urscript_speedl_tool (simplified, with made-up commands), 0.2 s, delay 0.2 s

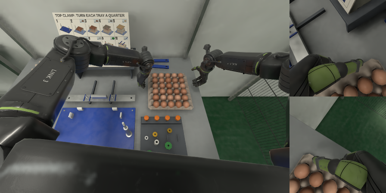R 298 583 474, -56 81 17, 82 57 3, 23, tips 80 53 99, 21 91 126, 4 91 125, -12 90 122, -28 89 109. L 28 588 466, 57 81 16, 82 -57 -3, 22, tips 81 -53 98, 21 -91 126, 4 -91 125, -12 -90 122, -28 -89 109. Base. Camera 1409, 0 86 51, 100 0 0

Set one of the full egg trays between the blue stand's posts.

right: speedl(in_tool([-0.006, 0.011, 0.015, 0.00, -0.02, 0.01]), a=5)
right: rq_move(196)
right: set_thumb([0.000, 0.000, 0.000])
right: set_index([0.000, 0.000, 0.000])
right: set_middle([0.000, 0.000, 0.000])
right: set_ring([0.000, 0.000, 0.000])
right: set_little([0.000, 0.000, 0.000])
left: speedl(in_tool([0.000, -0.005, 0.016, 0.00, 0.00, 0.00]), a=5)
left: rq_move(194)
left: set_thumb([0.000, 0.000, 0.000])
left: set_index([0.000, 0.000, 0.000])
left: set_middle([0.000, 0.000, 0.000])
left: set_ring([0.000, 0.000, 0.000])
left: set_little([0.000, 0.000, 0.000])
set_base([0.000, 0.000, 0.00])
